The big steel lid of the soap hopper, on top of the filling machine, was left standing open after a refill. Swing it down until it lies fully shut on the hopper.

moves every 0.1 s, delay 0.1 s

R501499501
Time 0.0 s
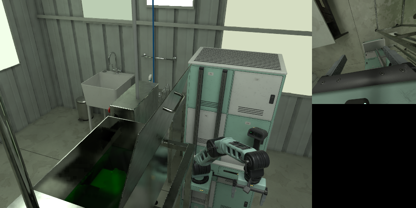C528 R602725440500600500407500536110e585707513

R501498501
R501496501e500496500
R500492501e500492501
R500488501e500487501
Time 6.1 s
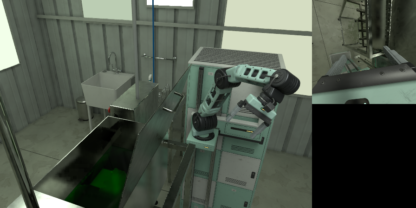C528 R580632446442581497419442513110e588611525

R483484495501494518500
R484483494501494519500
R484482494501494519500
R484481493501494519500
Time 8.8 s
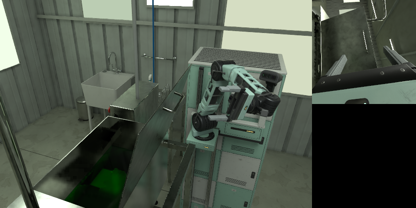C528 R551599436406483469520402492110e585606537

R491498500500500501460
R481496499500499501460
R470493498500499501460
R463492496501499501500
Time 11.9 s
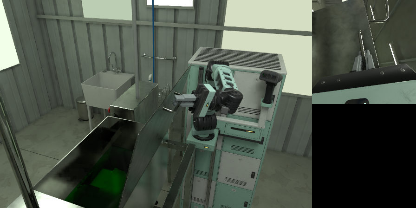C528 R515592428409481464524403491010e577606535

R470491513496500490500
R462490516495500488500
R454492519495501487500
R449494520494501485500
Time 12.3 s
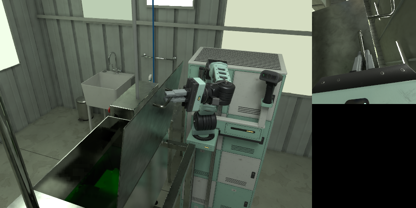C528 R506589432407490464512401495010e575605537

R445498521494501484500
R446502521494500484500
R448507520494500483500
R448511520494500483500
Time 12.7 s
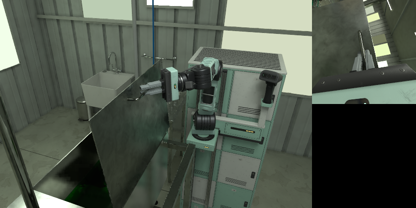C528 R485588440407508465490401504010e569605538

R449515519494500483500
R452518518494500483500
R454522517494500482500
R455525516494500482500
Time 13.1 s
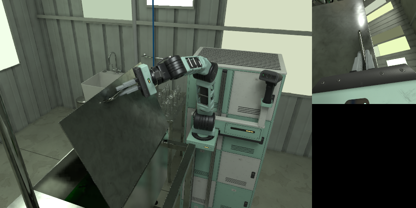C528 R463594448411528463466407513010e561606536

R458527515494500482500
R460529514494500482500
R463532513494500483500
R465535513494500483500
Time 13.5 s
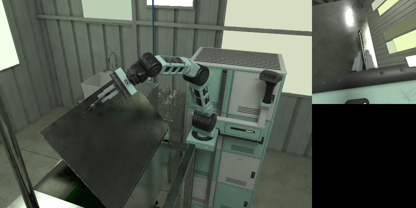C528 R446605455421546459443420521010e549610534

R468537511493500482500
R470539510493500482500
R474540509493500482500
R476541508494500482500
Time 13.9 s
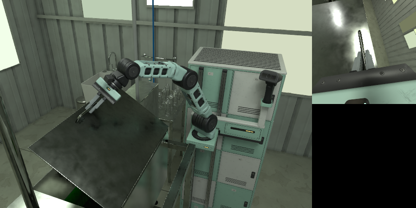C528 R432621460434560454425440528010e536615534

R480541507494500483500
R483540505494500484500
R487536504495500485500
R490531503495499487500
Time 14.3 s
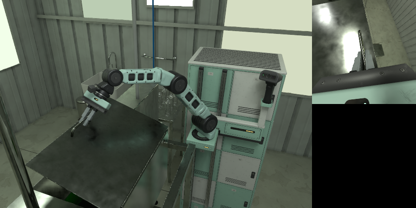C528 R423639464450570449413463533010e523622535

R493525502496499490500
R495519501497500492500
R496513500498500494500
R497509500498500495500
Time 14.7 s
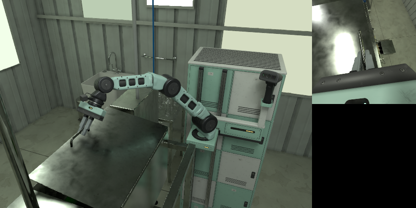C528 R420652465462574444409479534010e516626537

R498506500
R498504500499499498500
R498503500499499498500
R498502500
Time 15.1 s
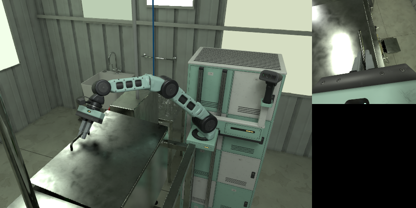C528 R419656465466575443407485535010e514628537

R498501500500500499500
R498502500500500499500
R498502500499500498500
R498502500
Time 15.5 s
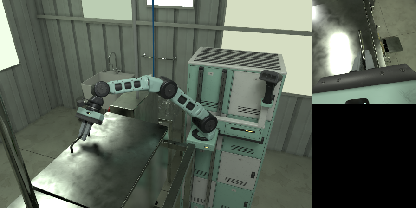C528 R419659465468575442407488535010e513629537

R498501500499500499500
R498501500499499499500
R498501500499499499500
R498500500
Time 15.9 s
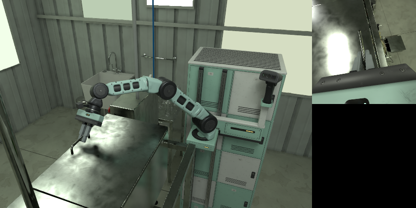C528 R419661465471575441407491535010e512630538

hold
R499497499500500500500
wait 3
R498499500
R498503499499499499518
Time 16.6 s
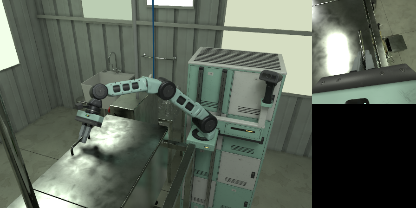C528 R419662465472575441407492535010e511630538

hold
hold
hold
hold
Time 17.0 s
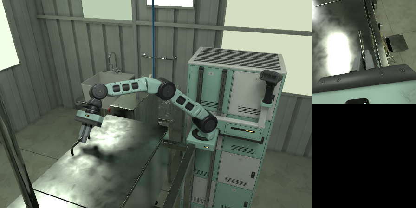C528 R418662465472575440407493535024e511631538

hold
R504496502500500500516
R506490507
R510482513500500500533
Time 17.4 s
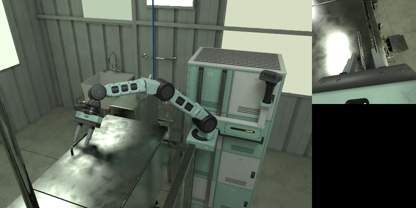C528 R418663465473575440406494535044e510632538

R515472519
R520466523500500500536
R525460523
R529459521
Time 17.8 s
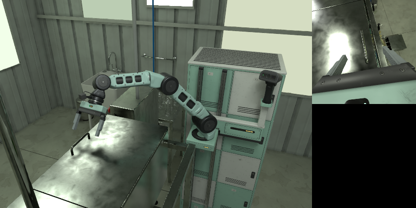C528 R424652472473575440406494535110e515625542

R531462517
R530467512
R525475508
R519482505
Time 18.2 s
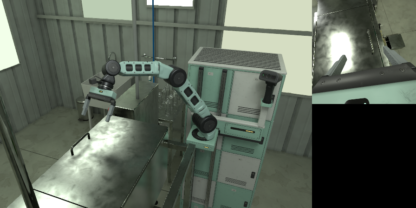C528 R435638478473575440406494535110e525617547

R512490503
hold
hold
hold
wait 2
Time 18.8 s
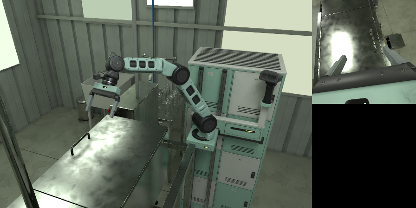C528 R438635479473575440406494535110e529614548

R503498500
hold
hold
hold
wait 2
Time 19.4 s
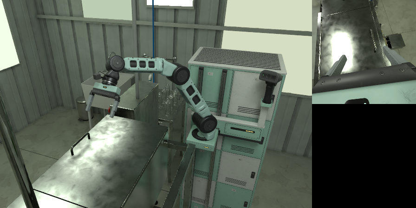C528 R438634479473575440406494535110e529614548

hold
hold
hold
hold
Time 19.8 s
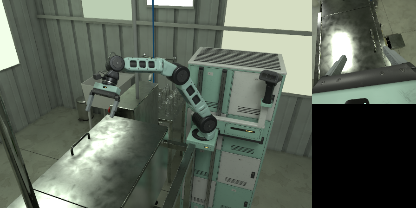C528 R438634479473575440406494535110e529614548

hold
hold
hold
hold
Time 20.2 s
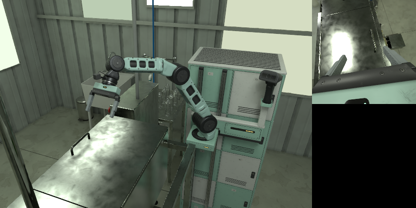C528 R438634479473575440406494535110e529614548

done
